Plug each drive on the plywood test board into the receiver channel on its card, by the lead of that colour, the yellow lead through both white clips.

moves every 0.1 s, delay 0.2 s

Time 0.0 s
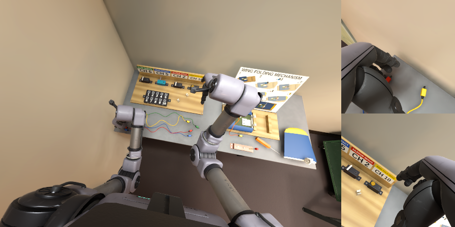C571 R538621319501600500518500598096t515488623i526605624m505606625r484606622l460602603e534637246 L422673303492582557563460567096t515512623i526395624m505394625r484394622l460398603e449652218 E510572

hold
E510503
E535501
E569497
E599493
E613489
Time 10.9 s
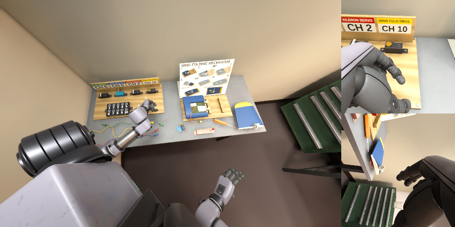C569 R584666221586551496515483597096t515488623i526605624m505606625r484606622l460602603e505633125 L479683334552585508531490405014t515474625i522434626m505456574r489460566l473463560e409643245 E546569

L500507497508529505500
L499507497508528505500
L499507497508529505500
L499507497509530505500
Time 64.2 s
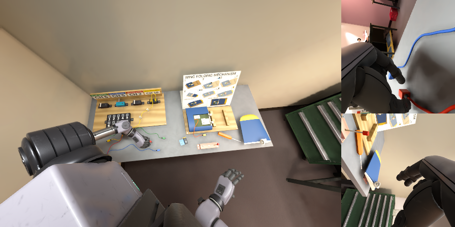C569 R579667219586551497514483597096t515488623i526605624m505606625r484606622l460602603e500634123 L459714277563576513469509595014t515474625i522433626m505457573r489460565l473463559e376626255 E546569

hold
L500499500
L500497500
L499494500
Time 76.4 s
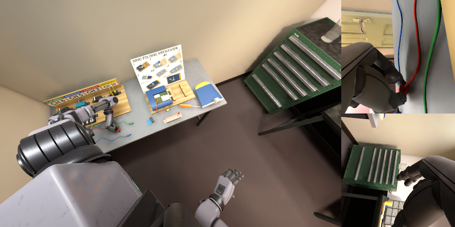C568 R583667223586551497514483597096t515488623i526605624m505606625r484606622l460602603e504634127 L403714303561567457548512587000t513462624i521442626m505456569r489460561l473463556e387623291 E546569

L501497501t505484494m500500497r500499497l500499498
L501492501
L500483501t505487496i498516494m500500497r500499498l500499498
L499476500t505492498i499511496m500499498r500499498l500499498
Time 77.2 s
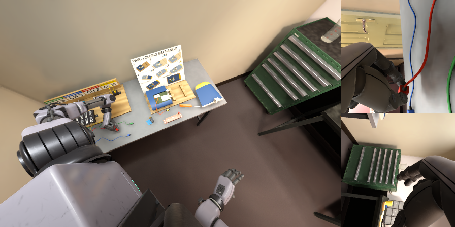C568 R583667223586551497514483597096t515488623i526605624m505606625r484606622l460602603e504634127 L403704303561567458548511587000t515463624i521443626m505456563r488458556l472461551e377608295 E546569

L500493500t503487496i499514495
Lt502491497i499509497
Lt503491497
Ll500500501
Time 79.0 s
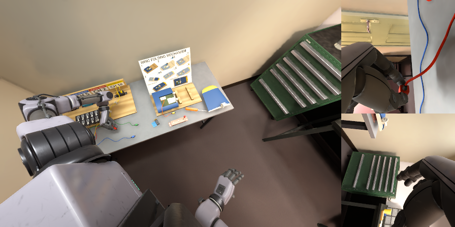C568 R577668227586551500510483598096t515488623i526605624m505606625r484606622l460602603e502635130 L394700300563567460544511589000t515463624i521442626m505455564r488457556l472460552e363604293 E546569

B493559554
B494554549
B496543539
B497529527
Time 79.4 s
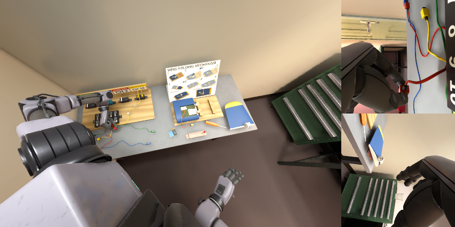C568 R570667233586551501510483598096t515488623i526605624m505606625r484606622l460602603e497633134 L388698306563567461544511589000t515463624i521442626m505455564r488457556l472460552e360603298 E546569

B499514513
hold
hold
hold
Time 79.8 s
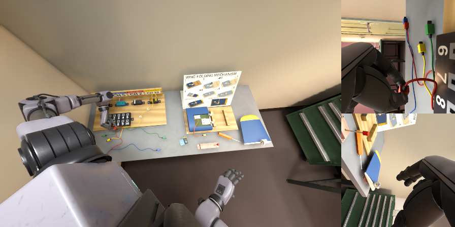C569 R578667219586551497514483597096t515488623i526605624m505606625r484606622l460602603e500634123 L399699300561567458548511587000t515463624i521442626m505455564r488457556l472460552e371603294 E546569

hold
hold
hold
L499499500500503498500
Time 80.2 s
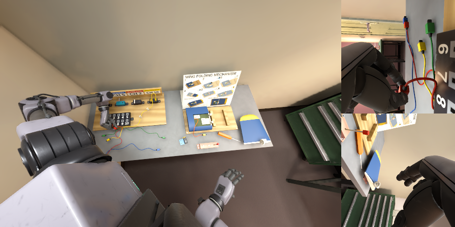C569 R579667219586551497514483597096t515488623i526605624m505606625r484606622l460602603e500634123 L399699299561567458548511587000t515463624i521442626m505455564r488457556l472460552e372603293 E546569

L499498501501507495500
L498497501501513491500
L497496502501519488500
L496496502502523485500t503490497i499510496
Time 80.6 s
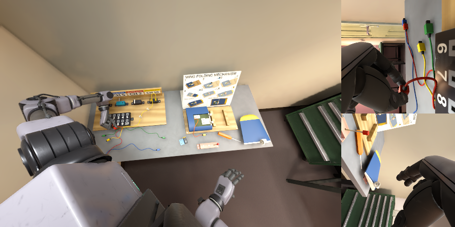C569 R579667219586551497514483597096t515488623i526605624m505606625r484606622l460602603e500634123 L399698300562564454554508584000t515463624i521442626m505455564r488457556l472460552e372604293 E546569

L496495503502525483500
L496495503502526482500t503488496i499512495m500500499
L497496503502526483500t503486495i499513495l500500499
L497497504502526483500t503485495i499515495
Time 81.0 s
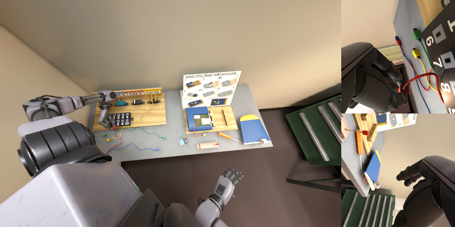C569 R579667219586551497514483597096t515488623i526605624m505606625r484606622l460602603e500634123 L397696300555550433581489558000t515463624i521442626m505455564r488457556l472460552e373607293 E546569

L497497504501526483500t504483494i499516494
L497496504500526483500t504482493i499518492
L498497503500526483500
L498497503500525483500
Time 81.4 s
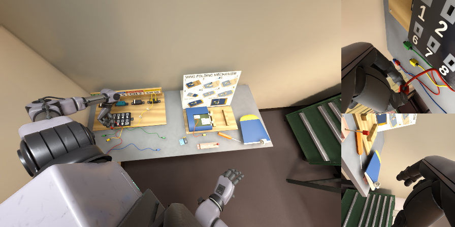C569 R579667219586551497514483597096t515488623i526605624m505606625r484606622l460602603e500634123 L395694301540541418591469529000t514463624i521442626m505455563r488457556l472460551e374608292 E546569

L498497503499526483500t505485495i499516494
L498497504498526484500t505487495i499515494
L500497504497526484500t505485495i499517494
L500497504496526484500t504486495i499516494
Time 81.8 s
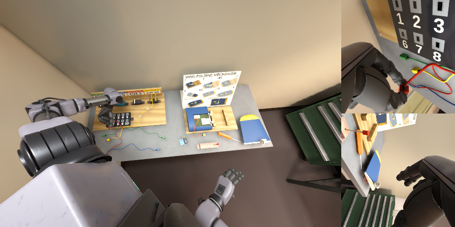C569 R579667219586551497514483597096t515488623i526605624m505606625r484606622l460602603e500634123 L393692302516533407585448496000t514462624i521442626m505455563r488457556l472460551e373609291 E546569

L499497504496527484500t503491497i499510496
L499498503495526484500t503492498i499509497
L500498502494526484500
L500498502493526485500l500500501
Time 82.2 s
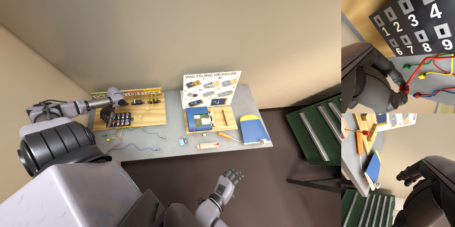C569 R579667218586551497514483597096t515488623i526605624m505606625r484606622l460602603e500634123 L392691304484527405561427469000t515463624i521442626m505455563r488457556l472460551e373610289 E546569

L500498502493527485500m500500501
L499499502492527486500
L499499502491527487500
L500499502490526487500
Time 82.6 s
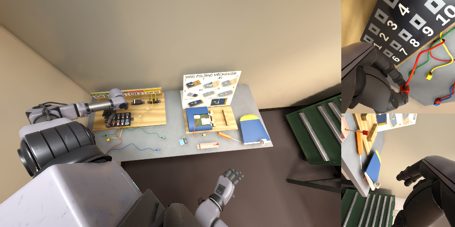C569 R579667219586551497514483597096t515488623i526605624m505606625r484606622l460602603e500634123 L391690305454524414530414460000t515463624i521442626m505455563r488457556l472460551e373611287 E546569

L500499502489526488500
L500500502489527488500
L500501501488527489500
L499501501487527490500
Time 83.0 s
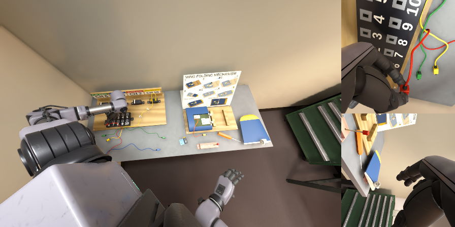C569 R579667219586551497514483597096t515488623i526605624m505606625r484606622l460602603e500634123 L390690307429523433500405468000t515463624i521442626m505455564r488457556l472460552e373613283 E546569

L500501501487527491500
L500501501486527492500
L499501501486527493500
L499501501486526493500
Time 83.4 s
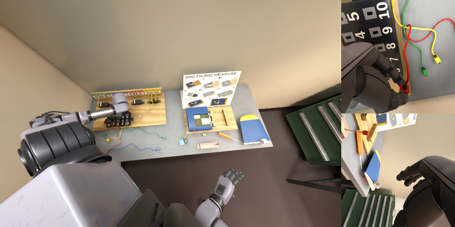C569 R579667218586551497514483597096t515488623i526605624m505606625r484606622l460602603e500634123 L389690308411523460479403490000t515463624i521442626m505455564r488457556l472460552e374618278 E546569

L498501501485527494500
L498501501485527495500
L499502501485527496500
L498501501485527496500
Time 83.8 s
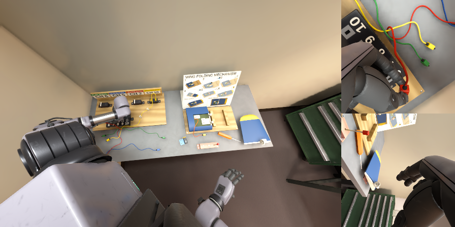C569 R579667219586551497514483597096t515488623i526605624m505606625r484606622l460602603e500634123 L388691310404526487472405516000t515463624i521442626m505455564r488457556l472460552e375622272 E546569

L498501502485527497500
L497501502485527498500
L498502501484527499500
L498501501484527499500
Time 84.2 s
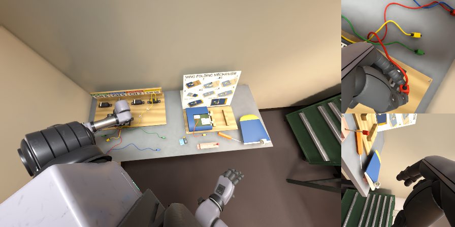C569 R579667219586551497514483597096t515488623i526605624m505606625r484606622l460602603e500634123 L387691312408532521481415548000t515463624i521442626m505455564r488457556l472460552e376625265 E546569

L498501502485527500500
L497501503485528500500
L497501502485527501500
L497500502485527502500
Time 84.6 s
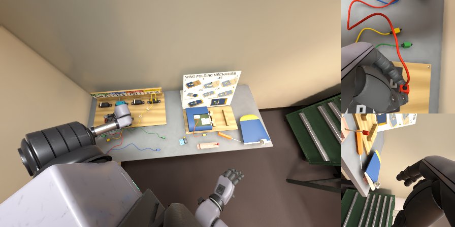C569 R579667218586551497514483597096t515488623i526605624m505606625r484606622l460602603e500634123 L387692313421540546504428569000t515463624i521442626m505455564r488457556l472460552e377626259 E546569

L498501503484527502500
L498502503484528502500
L497501504485528502500
L498501503485527502500
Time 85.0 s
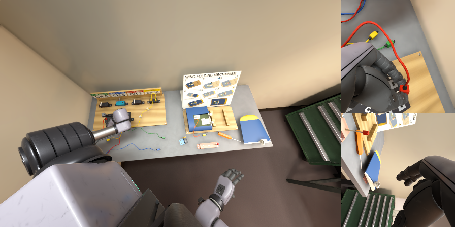C569 R579667218586551497514483597096t515488623i526605624m505606625r484606622l460602603e500634123 L387693315438549561530442576000t515463624i521442626m505455564r488457556l472460552e375625254 E546569

L498501504485527503500t501491497
L499502505485528503500
L498503504486527503500
L498503504486525503500
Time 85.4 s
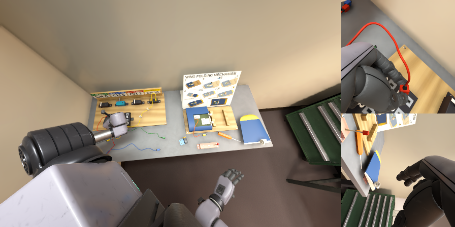C569 R579667218586551497514483597096t515488623i526605624m505606625r484606622l460602603e500634123 L387694317466564569564462567000t514463624i521442626m505455564r488457556l472460552e372621251 E546569

L499503504488523503500
L500502504491517502500
L499501502494510501500
L500500501497505500500
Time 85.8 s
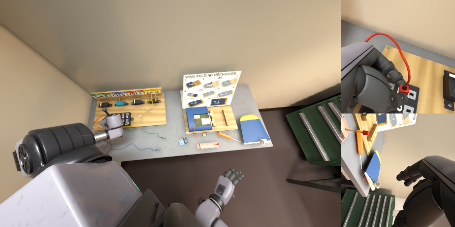C569 R579667219586551497514483597096t515488623i526605624m505606625r484606622l460602603e500634123 L387696319483573566583474550000t514463624i521442626m505455564r488457556l472460552e368616251 E546569

hold
hold
hold
hold
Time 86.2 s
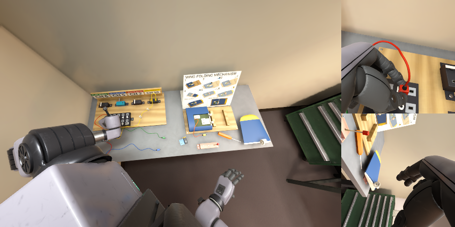C569 R579667218586551497514483597096t515488623i526605624m505606625r484606622l460602603e500634123 L387696319487576564586476545000t514463624i521442626m505455564r488457556l472460552e367614252 E546569

hold
hold
hold
hold
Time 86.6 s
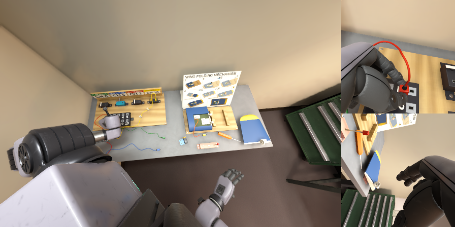C569 R579667219586551497514483597096t515488623i526605624m505606625r484606622l460602603e500634123 L387696319487576564586476545000t514463624i521442626m505455564r488457556l472460552e367614252 E546569

hold
L502502502499501501500
L503505506499503502500
L505510512498504504500
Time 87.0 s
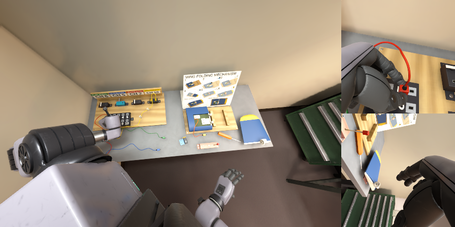C569 R579667219586551497514483597096t515488623i526605624m505606625r484606622l460602603e500634123 L387696319487576564586476545000t514463624i521442626m505455564r488457556l472460552e368615252 E546569

L505513515498505505500
L505514513498505504500t503491498
L503512509499504503500t503490497i499510496
L501509504t503491497
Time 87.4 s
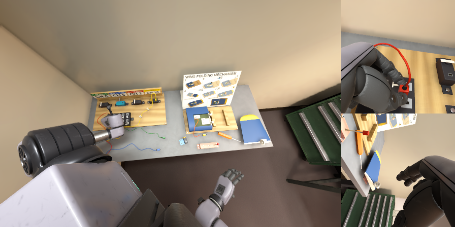C569 R579667219586551497514483597096t515488623i526605624m505606625r484606622l460602603e500634123 L389700324487577562590482541000t514463624i521442626m505455564r488457556l472460552e374623251 E546569

L501506501
L500503500
hold
hold
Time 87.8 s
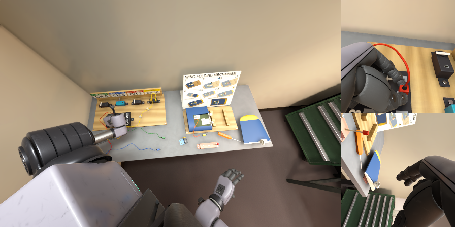C569 R579667218586551497514483597096t515488623i526605624m505606625r484606622l460602603e500634123 L390704325487577562591484539000t514463624i521442626m505455564r488457556l472460552e377626250 E546569

hold
hold
hold
L500501500500501500500
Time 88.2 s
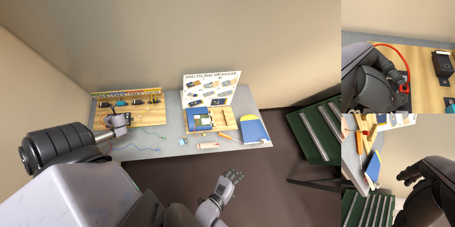C569 R579667218586551497514483597096t515488623i526605624m505606625r484606622l460602603e500634123 L390704325487577562591484539000t514463624i521442626m505455564r488457556l472460552e376626251 E546569

L499503500500503501500
L499505500500504502500
L500505499
L501505500500501501500
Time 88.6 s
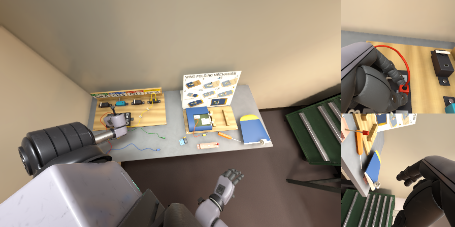C569 R579667218586551497514483597096t515488623i526605624m505606625r484606622l460602603e500634123 L389705325488577563592486536000t515463624i521442626m505455564r488457556l472460552e377626250 E546569

L501505499
L501506499500500501500t503490497
L501506499t503488496i499511496m500500499
L501506499t503486495i499513495
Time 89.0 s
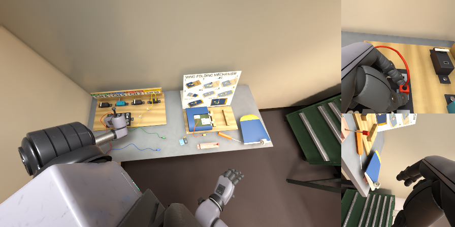C569 R579667219586551497514483597096t515488623i526605624m505606625r484606622l460602603e500634123 L390706325488577563593487535000t515463624i521442626m505455564r488457556l472460552e379628248 E546569

L501506499500500501500t503485495i499515495l500500499
L501507499t502484494i498517493
L501509498t502483494i499519493
L501510498499499500500t500484494i498520491
